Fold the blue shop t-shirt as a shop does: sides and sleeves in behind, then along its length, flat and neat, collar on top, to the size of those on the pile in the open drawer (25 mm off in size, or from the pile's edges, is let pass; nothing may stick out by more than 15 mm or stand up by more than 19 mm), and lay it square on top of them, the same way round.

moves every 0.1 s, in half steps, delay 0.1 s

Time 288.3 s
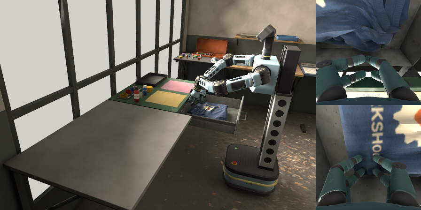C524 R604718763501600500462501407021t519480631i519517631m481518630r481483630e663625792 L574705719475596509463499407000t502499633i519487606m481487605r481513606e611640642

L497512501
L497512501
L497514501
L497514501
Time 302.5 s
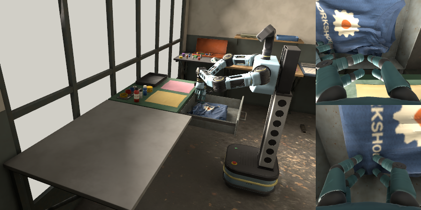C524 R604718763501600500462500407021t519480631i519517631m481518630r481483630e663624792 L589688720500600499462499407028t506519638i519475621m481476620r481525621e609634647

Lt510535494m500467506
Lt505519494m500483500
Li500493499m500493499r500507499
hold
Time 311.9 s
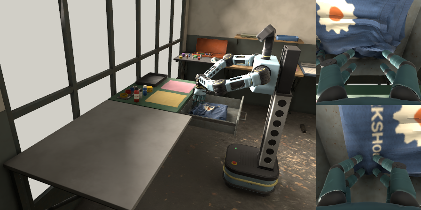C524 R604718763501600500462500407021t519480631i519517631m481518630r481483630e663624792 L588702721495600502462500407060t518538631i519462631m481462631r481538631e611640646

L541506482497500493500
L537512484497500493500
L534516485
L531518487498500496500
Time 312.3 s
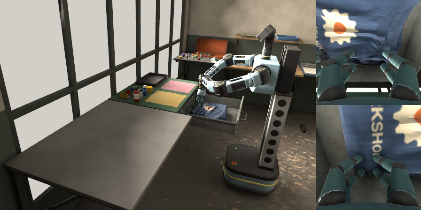C524 R604718763501600500462500407021t519480631i519517631m481518630r481483630e663624792 L594703718498600501462500407060t518538631i519462631m481462631r481538631e612642643

L524518490
L516514494
hold
L504502498
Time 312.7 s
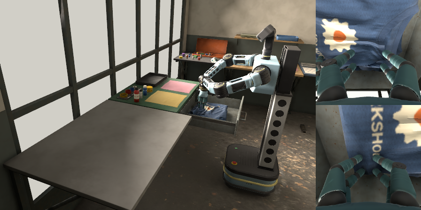C524 R604718763501600500462500407021t519480631i519517631m481518630r481483630e663624792 L597705717499600500462500407060t518538631i519462631m481462631r481538631e612644642

hold
hold
L501504498501500498500
L501510498e498498503
L501516498
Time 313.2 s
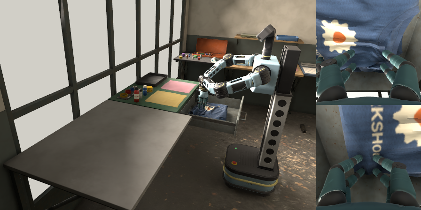C524 R604718763501600500462500407021t519480631i519517631m481518630r481483630e663624792 L598706716500600500462500407060t518538631i519462631m481462631r481538631e612644642

L500518500
L501520498
L501520498
L500520500
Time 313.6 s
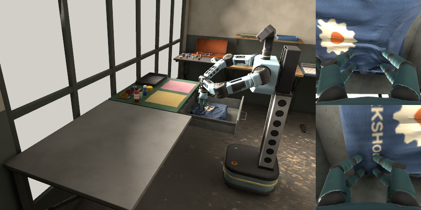C524 R604718763501600500462500407021t519480631i519517631m481518630r481483630e663625792 L598709716500600500462500407060t518538631i519462631m481462631r481538631e612644642

L497516501
L492514504
L487512505
L484510506
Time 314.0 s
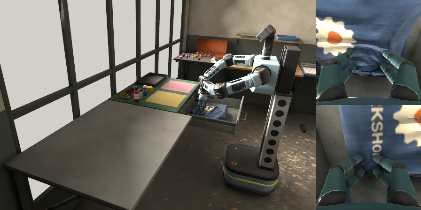C524 R604718763501600500462500407021t519480631i519517631m481518630r481483630e663625792 L596712717500600500462500407060t518538631i519462631m481462631r481538631e613645643

L481508507500500500500
L481508507
L481506507
L482506505
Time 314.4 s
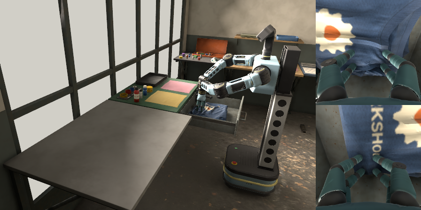C524 R604718763501600500462500407021t519480631i519517631m481518630r481483630e663625792 L593713718500600500462500407060t518538631i519462631m481462631r481538631e613645645

L484504506
L487504505
L488504507
hold
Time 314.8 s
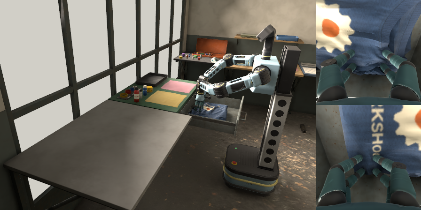C524 R604718763501600500462500407021t519480631i519517631m481518630r481483630e663625792 L591714719500600500462500407060t518538631i519462631m481462631r481538631e613645647

L494500501
hold
hold
hold
hold
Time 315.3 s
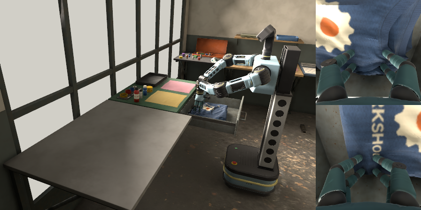C524 R604718763501600500462500407021t519480631i519517631m481518630r481483630e663625792 L590714719500600500462500407060t518538631i519462631m481462631r481538631e614645648

hold
L500502500
L497504501
L493506503
L491506503
L491508503
L491508503
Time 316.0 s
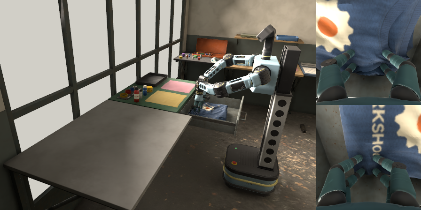C524 R604718763501600500462500407021t519480631i519517631m481518630r481483630e663625792 L589715720500600500462500407060t518538631i519462631m481462631r481538631e614645649

L491510503
L492510502
L494510501
L497510501m500499501
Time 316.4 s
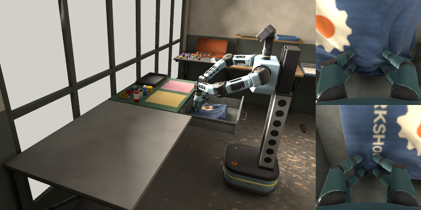C524 R604718763500600500462500407021t519480631i519517631m481518630r481483630e663625792 L587717721500600500462500407060t518538631i519462631m481462631r481538631e614646651

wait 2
Ri500501500
Lr500501501
Lt500500501
hold
Lm500500499
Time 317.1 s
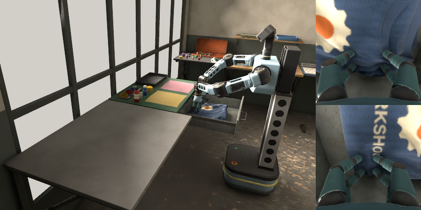C524 R604718763500600500462500407022t519480631i519518630m481518630r481483630e663625792 L587717721500600500462500407060t518538632i519462631m481462631r481538632e615646651

Lt500499500
L498504499i500499500
L498506499
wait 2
L501504498m500500501r500500499
R500500500 Lt500500499
L501506498
hold
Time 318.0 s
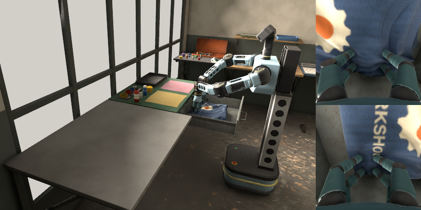C524 R604718763501600500462500407022t519480631i519518630m481518630r481483630e663625792 L587718721500600500462500407060t518538631i519462631m481462631r481538631e615646651

Li500500499
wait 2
Lm500499500
Lt500500501r500500501
Li500500501
Rr500499500
R503498499i500501500m500501500r500498500 L501502498m500499501
R503494499t500499501i500503501m500503501r500496501 L501500498
R502492501t500498501i500504501m500504501r500495501 L501498498t501500500
R500490500t500497500i500505500m500505500r500494500 L501494498
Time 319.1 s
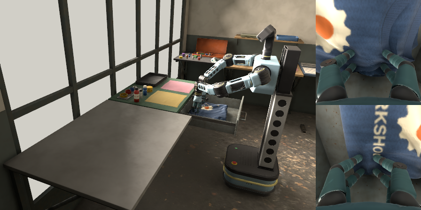C524 R604718763500600500462500407024t519479631i519519631m481519631r481482631e663624793 L587718721500600500462500407060t519538631i519462631m481462631r481538631e615646651

R500488500i500505500r500495500 L501492498
R501486498t500497500i500504500m500503500r500496500 L501488498m500499500
R501486498 L501486498
R502486497t500498500i500502500m500502500r500498500 L501482498t499500500
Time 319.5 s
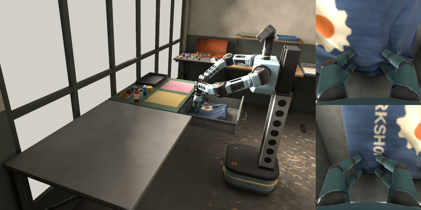C524 R604716763500600500462500407032t519476631i519524631m481523631r481476631e663623793 L587716721500600500462500407060t519538631i519462631m481462632r481538631e614645651

R501484498 L503480499
R501484498t500498500i500502500m500503500r500498500 L504478498
R503482499m500502500 L504476498
R501482498t500498500i500502500m500502500r500498500 L505474496m500500499
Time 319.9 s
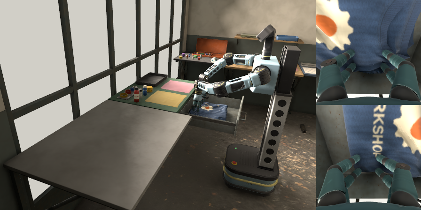C524 R604714763500600500462500407035t519474631i519526631m481526631r481474631e664622794 L587713721500600500462500407060t518538631i519462631m481461632r481538631e614644650

R502480497 L512470493498498499500
R502478494t500498500i500502500m500502500r500498500 L521466490
R501476491r500498500 L534460485498500496500
R500474490t500498500i500502500m500503500r500497500 L549454478498500496500
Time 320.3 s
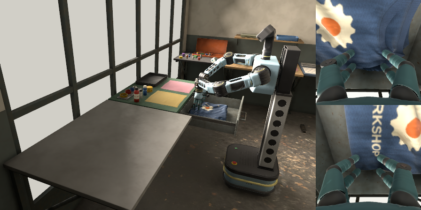C524 R604711763500600500462500407039t519472631i519528631m481528631r481472631e664620794 L589709720500600500463500407060t518538631i519462631m481462631r481538631e613643647

R499474487i500502500m500502500r500498500 L562452472497500493500
R500476483t500498500i500503500m500503500r500498500 L571454466497500493500
R501478481m500502500 L578462463496500492500
R499482480t500498500i500503500m500502500r500498500 L582470461497500491500e497496462
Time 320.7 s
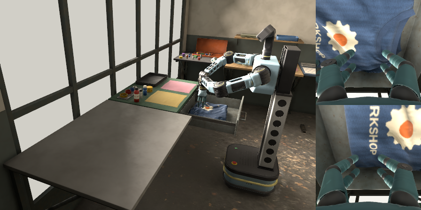C524 R603707761500600500462500407044t519470631i519530631m481530631r481470631e664618794 L598701716503600499463500407060t518538631i519462631m481462631r481538631e612642640

R497486476t500498500i500502500r500498500 L582478461495500489500
R496490471t500497500i500502500m500502500r500497500 L586486459495500489500
R495492465t500498500 L591490458495500489500
R494494462 L595494456495500489500
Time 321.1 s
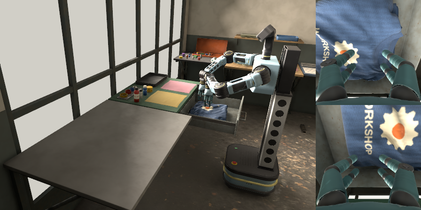C524 R603705757501600500462500407048t519467631i519532631m481532631r481468631e662618792 L611698710507600497463500407060t518538631i519462631m481462631r481538631e612643634

R495494461 L595494456495500489500
R495496461 L592496456495500489500
R496496463 L586498459495500489500
R496496466 L578498463495500489500
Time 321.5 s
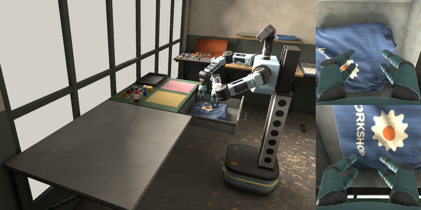C524 R602704751501600500462501407049t519467631i519532631m481532631r481467631e660618789 L626697703512599495463500407060t518538631i519462631m481462631r481538631e613645629

R496498471 L567500468497500491500
R497500476 L558504472497500491500
R496502481 L551508474
R498502484 L546510478497500493500
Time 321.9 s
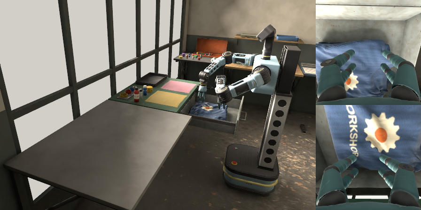C524 R601704747501600500462501407049t519467631i519532631m481532631r481467631e658618787 L636697698517598493463500407060t518538631i519462631m481462631r481538631e614647626

R498504484 L542514480
R500504486 L537516481497500493500
R501506488 L533518484
R501506488 L528518487498500496500
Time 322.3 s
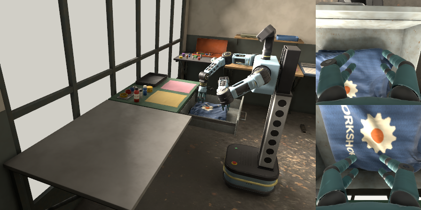C524 R600705744501600500462501407049t519467631i519532631m481532631r481467631e657619785 L643700695520598492463500407060t518538631i519462631m481462631r481538631e616649624

R501506491 L524518490498500496500
R500504493 L521518490
R501504496 L518518491
R501504496 L514516493499500497500
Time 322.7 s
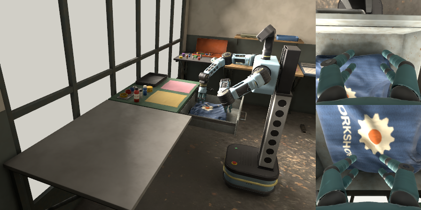C524 R600706743501600500462501407049t519467631i519532631m481532631r481467631e656620784 L646703693522597491463500407060t518538631i519462631m481462631r481538631e617650624

hold
hold
L503502499
hold
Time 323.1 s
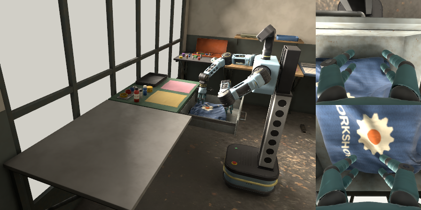C524 R600707742501600500462500407049t519467631i519532631m481532631r481467631e656620784 L647704692523597491463500407060t518538631i519462631m481462631r481538631e617651623

hold
L503500499
R502500501499500502500 L506504499502502501500
R502502501 L508508498
R502504501 L511512498
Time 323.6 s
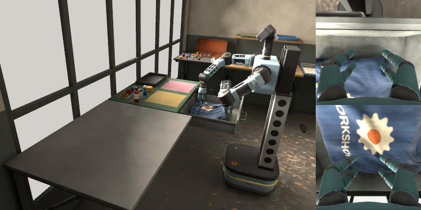C524 R600707742500600500462500407049t519467631i519532631m481532631r481467631e656620784 L648705692523597491462500407060t518538631i519462631m481462631r481538631e618651623

L512514496
R500504500 L512518496
R501506498 L514518497
R503506499 L514520497
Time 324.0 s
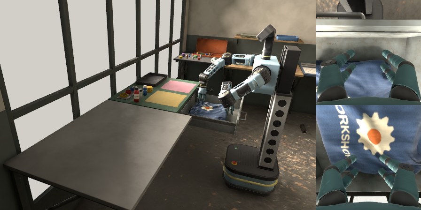C524 R600708743500600500462500407049t519467631i519532631m481532631r481467631e656621784 L650708692522597491462500407060t518538631i519462631m481462631r481538631e618653623

R503508499 L514522497
R503508499 L511522498
R502508501 L510524500
R502508501 L507526500
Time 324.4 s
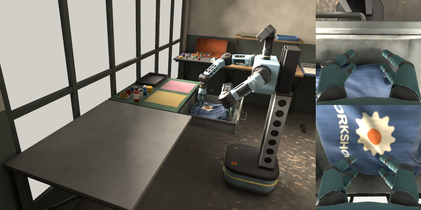C524 R600709742500600500462500407049t519467631i519532631m481532631r481467631e656621784 L651711691522597491462500407060t518538631i519462631m481462631r481538631e619654623

R502508501 L504528501
R501508498 L504530501
R501510498 L504528501
R501510498 L504526501
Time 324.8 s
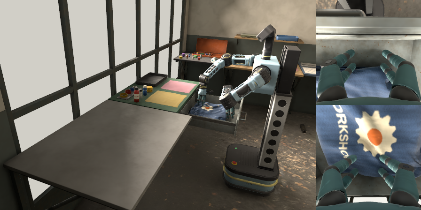C524 R600710742500600500462500407049t519467631i519532631m481532631r481467631e656622783 L652716692522597491462500407060t518538631i519462631m481462631r481538631e621656623

R502510501 L503520499
R502510501 L502514501
R499512502 L499510502
R498512503 L493506503
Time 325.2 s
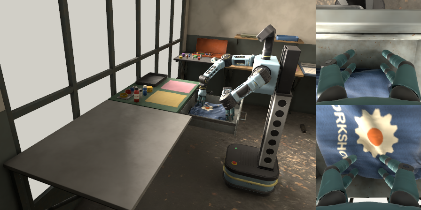C524 R600712743500600500462500407049t519467631i519532631m481532631r481467631e656623783 L652719692522597491462500407060t518538631i519462631m481462631r481538631e621657623

R497512505 L489504505
R496512507 L487502505
R496512507 L488500507
R497510505 L489500505
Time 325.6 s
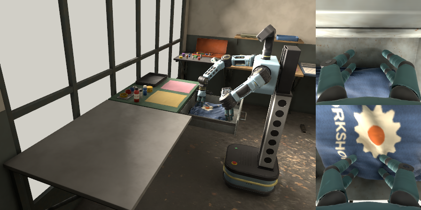C524 R599714743500600500463500407049t519467631i519532631m481532631r481467631e656625782 L650719693522597491462500407060t518538631i519462631m481462631r481538631e621656624

R497510505 L489500505
R498508503 L489500505
R498508503 L489500505
R498508503 L491498503
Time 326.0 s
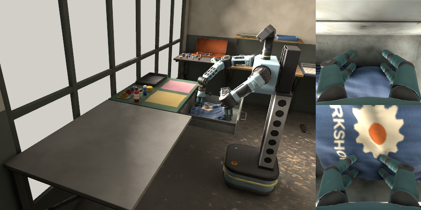C524 R598716744500600500462500407049t519467631i519532631m481533631r481467631e655626782 L648720693522597491462500407060t518538631i519462631m481462631r481538631e621656624

R498508503 L492498504
Rm500501500 L493498503e494492506
R499506502 L493498503
R501506503m500500501 L493498503
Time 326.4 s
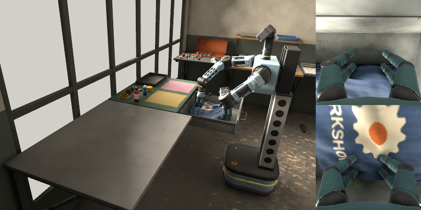C524 R598717745500600500462500407049t519467631i519533631m481533631r481467631e655627781 L647719694522597491462500407060t518538631i519462631m481462631r481538631e620655625

Rm500500501 L493498503
hold
hold
R500502500
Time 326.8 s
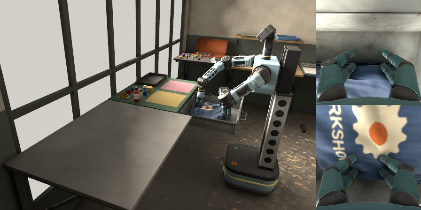C524 R598717745500600500463500407049t519467631i519533631m481534631r481467631e655627781 L646719694522597491462500407060t518538631i519462631m481462631r481538631e620655625

Ri500501500
hold
Rm500499500
Lr500500499
R502504501r500499501
hold
hold
R502504501i500500501
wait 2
R502506501m500499499
Lr500500501
hold
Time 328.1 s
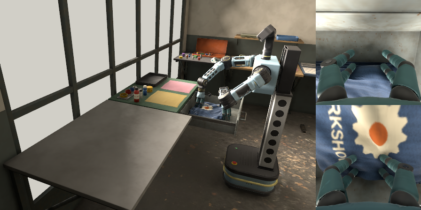C524 R598718745500600500463499407050t519467631i519533632m481533630r481467632e655627781 L646719694522597491462500407060t518538631i519462631m481462631r481538631e620655625

Ri500500499r500500499
hold
Rm500499501
Ri500501500
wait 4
Rr500500501
R502508501
R502510501t499499500
hold
R502510501
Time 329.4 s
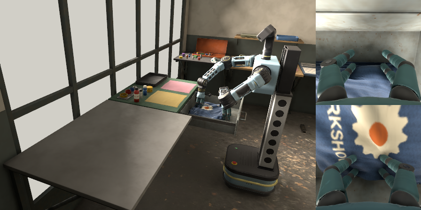C524 R598718745499600499463499407050t518467631i519533631m481533631r481467631e655628781 L646719694522597491462500407060t518538631i519462631m481462631r481538631e620655625

hold
R502510501
Lr500500499
R502512501t501500500m500499501
hold
R502510501
Ri500500501
hold
R502512501
Lr500500501
hold
Ri500501500r500500499
R502510501
hold
Rt499501500
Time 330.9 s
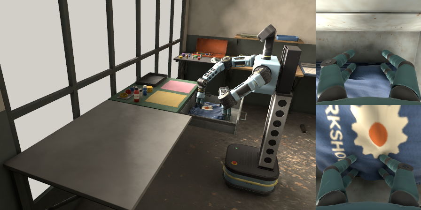C524 R597718745499600499463499407050t518467631i519533631m481533631r481467631e655628781 L646719694522597491462500407060t518538631i519462631m481462631r481538631e620655625

R502512501
Ri500501500m500500501r500500501
hold
R502510501i500501499
Rt500501501
hold
Ri500502500
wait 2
Rr500501500
Rt500500499
Rm500501500
R503510502i500501501
R503504502t501501500
R503498502502502497500
R502490501m500500501
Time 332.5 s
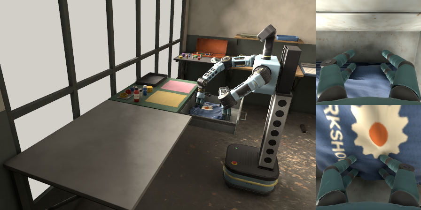C524 R597718745499600499463499407050t519467631i519533631m481534631r481467631e655628781 L646719694522597491462500407060t518538631i519462631m481462631r481538631e620655625

R503484499
R503478499t500499500
R504474501
R503470499t499499500i500499500m500499500r500499500
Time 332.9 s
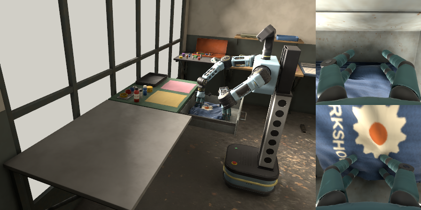C524 R598716745500600500462500408050t519467631i519534631m481534632r481468631e655626781 L646719694522597491462500407060t518538631i519462631m481462631r481538631e620655625

R502468497
R500464490
R498462482
R495462472 Lr500500499
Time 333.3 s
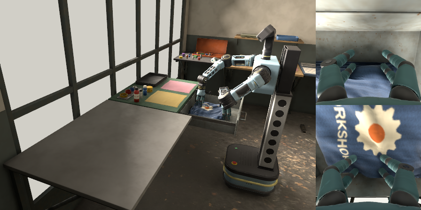C524 R598711744500600500462501408050t518467631i519533631m481533632r481467631e655623782 L646719694522597491462500407060t518538631i519462631m481462631r481538631e620655625

R492466461
R488474453
R485484444
R480492433 Lr500500501
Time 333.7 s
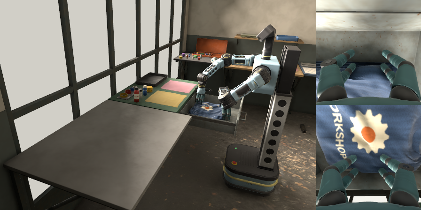C524 R596706738501600500462501408050t518467631i519533631m481533632r481467631e653622778 L646719694522597491462500407060t518538631i519462631m481462631r481538630e620655625

R479496428
R479498428
R482500434
R487502448
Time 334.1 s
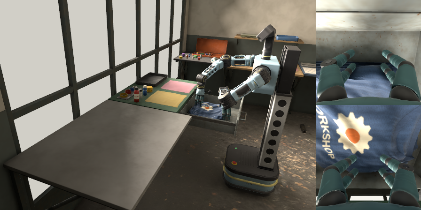C524 R592705727501600501462501408050t518467631i519533631m481533632r481467631e649623768 L646719694522597491462500407060t518538631i519462631m481462631r481538631e620655625

R490502462
R492504473
R495506479
R497508483 Lr500500499
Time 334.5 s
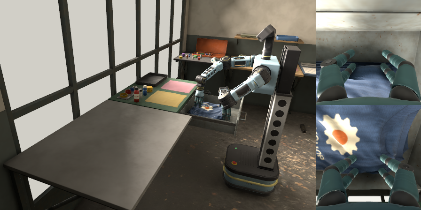C524 R590706721501600500462501408050t518467631i519533631m481533632r481467631e648625763 L646719694522597491462500407060t518538631i519462631m481462631r481538631e620655625

R499510487
R498508492
R499506497
R501504498
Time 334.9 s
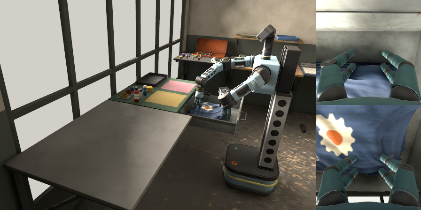C524 R590708719501600500462501408050t518467631i519533631m481533632r481467631e648626761 L646719694522597491462500407060t518538631i519462631m481462631r481538631e620655625

hold
Lr500500501
hold
hold
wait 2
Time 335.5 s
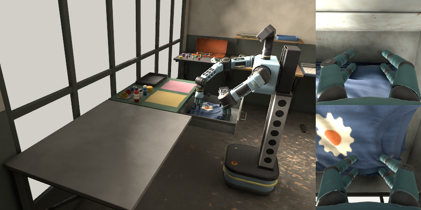C524 R590708719501600500462501408050t518467631i519533631m481533632r481467631e648626760 L646719694522597491462500407060t518538631i519462631m481462631r481538631e620655625

R503498502
hold
hold
R502500501
Lr500500499
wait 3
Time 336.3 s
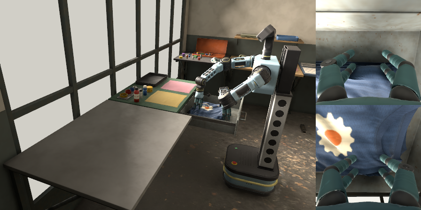C524 R590708719501600500462501408050t518467631i519533631m481533632r481467631e648626761 L646719694522597491462500407060t518538631i519462631m481462631r481538631e620655625

hold
hold
R502498501 Lr500500501
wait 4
R503500499499498502500 L503494499499500502500
R503502499 L506490499
R503504499 L506484499
R502506501 L506480499
R502508501 L506478499501500503500
